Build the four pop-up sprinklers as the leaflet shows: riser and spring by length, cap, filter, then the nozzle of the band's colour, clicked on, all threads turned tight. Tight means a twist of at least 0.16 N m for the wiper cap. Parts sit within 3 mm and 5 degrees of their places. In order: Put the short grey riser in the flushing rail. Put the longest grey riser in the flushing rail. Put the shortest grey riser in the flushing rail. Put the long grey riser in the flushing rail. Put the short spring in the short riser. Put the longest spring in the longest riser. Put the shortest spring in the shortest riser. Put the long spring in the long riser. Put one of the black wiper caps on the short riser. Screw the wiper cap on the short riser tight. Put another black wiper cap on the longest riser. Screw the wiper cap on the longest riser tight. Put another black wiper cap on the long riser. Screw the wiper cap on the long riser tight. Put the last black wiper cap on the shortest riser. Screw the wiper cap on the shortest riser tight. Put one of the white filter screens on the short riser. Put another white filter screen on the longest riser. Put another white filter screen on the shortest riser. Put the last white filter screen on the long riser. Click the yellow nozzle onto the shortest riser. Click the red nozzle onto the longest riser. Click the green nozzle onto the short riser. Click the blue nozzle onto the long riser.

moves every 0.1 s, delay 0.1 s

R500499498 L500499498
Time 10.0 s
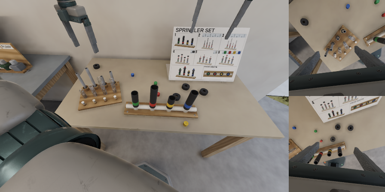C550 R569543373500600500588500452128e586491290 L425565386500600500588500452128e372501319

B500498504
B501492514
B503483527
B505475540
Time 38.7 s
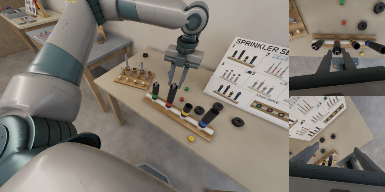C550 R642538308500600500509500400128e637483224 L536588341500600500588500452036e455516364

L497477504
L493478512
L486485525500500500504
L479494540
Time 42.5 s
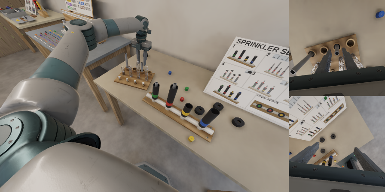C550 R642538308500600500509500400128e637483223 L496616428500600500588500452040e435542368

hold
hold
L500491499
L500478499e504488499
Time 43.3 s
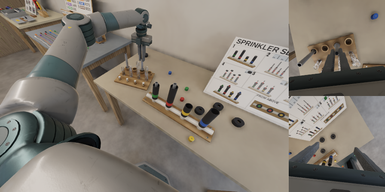C550 R642538308500600500509500400128e637483223 L497606428500600500588500452016e435537368

L534481467
L542484458e516487500
L545484453
L545485450
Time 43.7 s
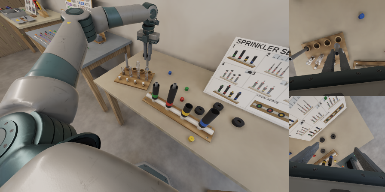C550 R642538308500600500509500400128e637483223 L508600417500600501588501452016e438533367

L544486448
L542487447
L541487446e524489499
L539487444e524488498
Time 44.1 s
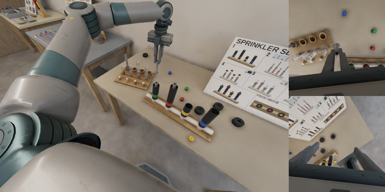C550 R642538308500600500509500400128e637483223 L523595399500600501588501452016e443529367

L537487442e526488498
L535487441e525488497
L533488440
L531488440
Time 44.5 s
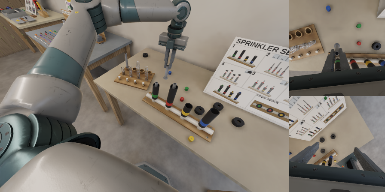C550 R642538308500600500509500400128e637483223 L536591380500600501588501452016e451524367

L530489439
L528489438
L525489436e530488493
L523489435e531485491
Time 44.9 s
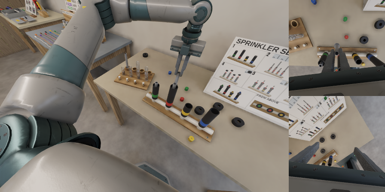C550 R642538308500600500509500400128e637483224 L546587359500600501588501452016e460520365

L521490435e532485490
L519492435e533487489
L515495442
L511499452
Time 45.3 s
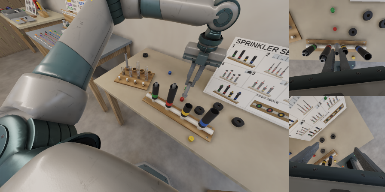C550 R642538308500600500509500400128e637483224 L554584337500600501588501452016e471514361

L507501468
L502501483
hold
hold
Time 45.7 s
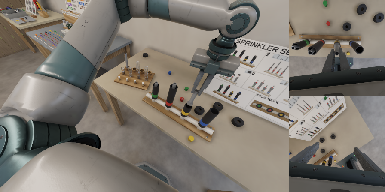C550 R641538308500600500509500400128e637483224 L556585327500600500588500452016e478512359

hold
hold
hold
hold
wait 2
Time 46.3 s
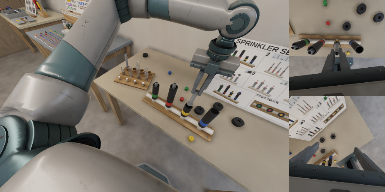C550 R642538308500600500509500400128e637483224 L556585326500600500588500452016e478512359

L497504498
L496508496
L496511496
L497509498
L498505499
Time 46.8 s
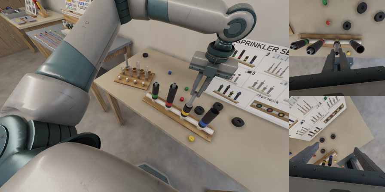C550 R642538308500600500509500400128e637483224 L556587326500600500588500452016e478513359

hold
hold
hold
L499510499
L499521499
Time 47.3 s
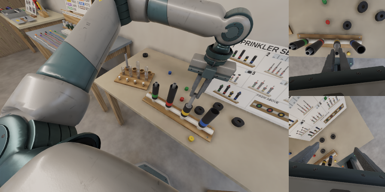C550 R642538308500600500509500400128e637483224 L556588325500600500588500452016e478514360

L498534500
L498539500
L499537500e504521505
L498530499
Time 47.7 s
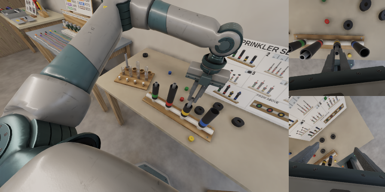C550 R642538308500600500509500400128e637483224 L556598325500600500588500452016e479520361

L498517499
L498508499
hold
hold
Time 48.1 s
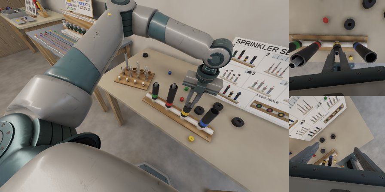C550 R641538308500600500509500400128e637483224 L556606325500600500588500452016e480524362

hold
L499499499500500500520
hold
hold
hold
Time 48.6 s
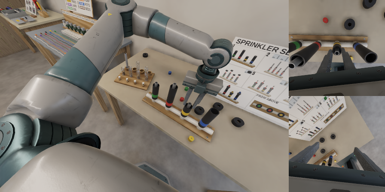C550 R642538308500600500509500400128e637483224 L556607325500600500588500452036e480524362

L499491500
L499478500
L497463505500500499504
L493451512
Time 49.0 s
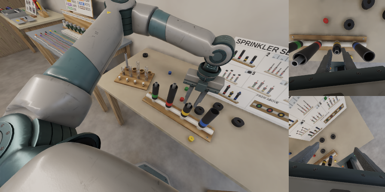C550 R642538308500600500509500400128e637483224 L556602325500600500588500452036e480523361

L487448524500500500500
L480453537
L475463548e462488504
L471473555e460494505
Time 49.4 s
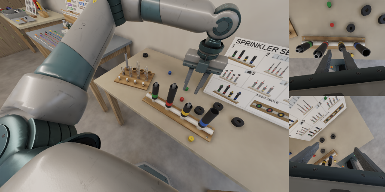C550 R641538308500600500509500400128e637483224 L550585337500600500588500452040e469514362

L469480558e460499505
L466486559e461505506
L465491559e463507505
L463494558
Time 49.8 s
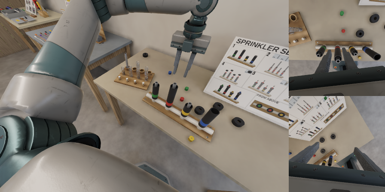C550 R642537308500600500509500400128e637483224 L541579354500600499588499452040e458514363

L462496557
L461497557
L460499556
L459501555e472509501
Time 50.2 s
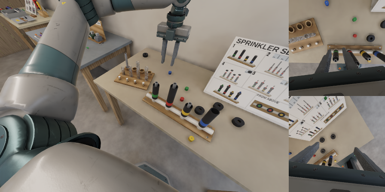C550 R642537308500600500509500400128e637483224 L529578374500600499588499452040e446517365

L458502554e474508500
L456502553e477509500
L455504552e479511500
L454505551e482510500
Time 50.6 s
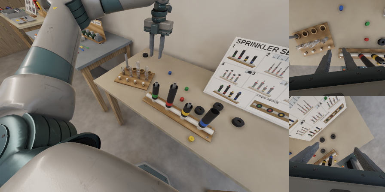C550 R642538308500600500509500400128e637483223 L513579396500600499588499452040e434521365

L453506550e483508499
L452506549
L451507547
L450509546
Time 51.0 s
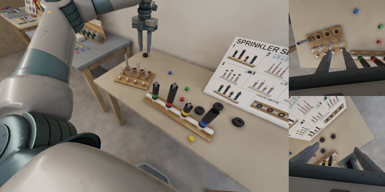C550 R642537308500600500509500400128e637483223 L499581411500600499588499452040e429523364

L450511545
L449512544e495511501
L449515542e499509502
L449519541
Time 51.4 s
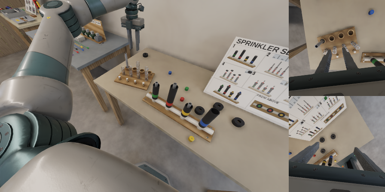C550 R642537308500600500509500400128e637483223 L482585427500600499588499452040e425527364

L455525535
L464531527
L477535517
L488535508
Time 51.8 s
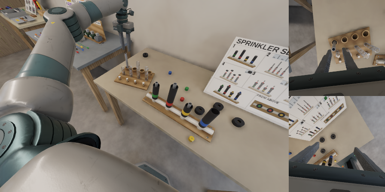C550 R642537308500600500509500400128e637483223 L467594439500600499588499452040e425532365

L496527502
L500515499
hold
hold
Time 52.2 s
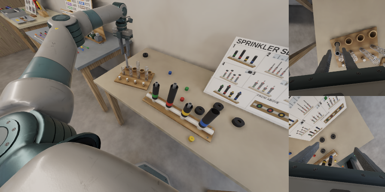C550 R642537308500600500509500400128e637483223 L465603440500600500588500452040e424537365

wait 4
L500498498
hold
hold
hold
L500499498500500500460
hold
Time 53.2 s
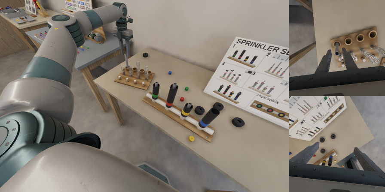C550 R642537308500600500509500400128e637483223 L466603440500600500588500452040e424537366

hold
hold
L500496499
L500485499
L500470498e507486500
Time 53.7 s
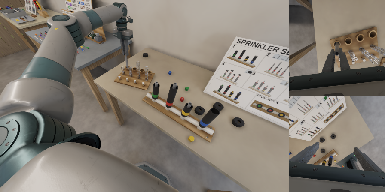C550 R642537308500600500509500400128e637483223 L466603440500600500588500452016e423537366

L502453497e510478499
L504442494e511471497
L510437487
L516438479
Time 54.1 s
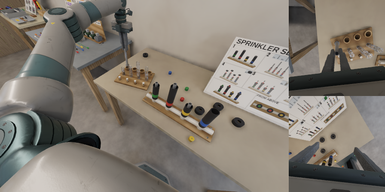C550 R642537308500600500509500400128e637483223 L466590440500600500588500452016e425531365

L524445470
L530451463
L535459458e502479494
L538465454
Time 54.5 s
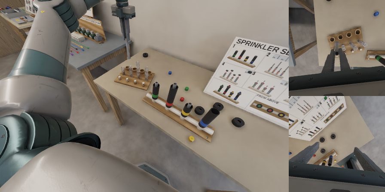C550 R642537308500600500509500400128e637483223 L473571431500600501588500452016e425522363

L540472452
L542476450
L543480449e510487498
L543483448e512487498
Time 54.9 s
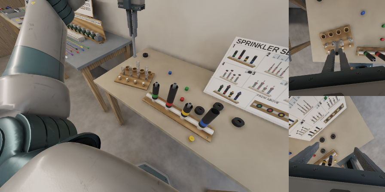C550 R642537308500600500509500400128e637483224 L486560416499600501588501452016e424515361

L543486448e516487499
L544489447e519489500
L545491447e522489500
L545492447e524489500
